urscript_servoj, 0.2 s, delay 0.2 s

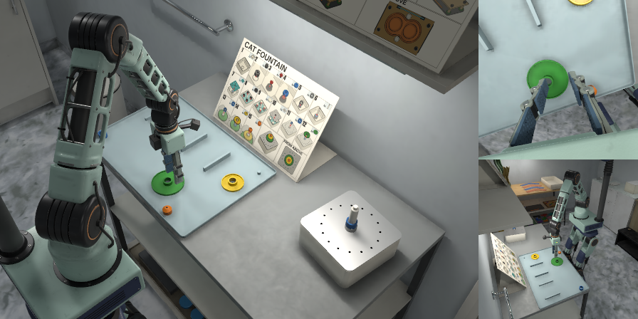R joints -34 38 -4 116 5 27 34, 407 214 77, 0 -1 -100, -14 -99 1, 44. Torso joints 417. Base. Camera -137 -694 1205, 46 52 -72, 74 -67 -1
servoj([-0.5869, 0.6597, -0.0772, 2.0196, 0.0834, 0.4678, 0.5892])
rq_move(173)
set_torso([0.417])
set_base([0.000, 0.000, 0.0000])

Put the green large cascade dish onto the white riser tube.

servoj([-0.6515, 0.7065, -0.0729, 1.9817, 0.0959, 0.4556, 0.6470])
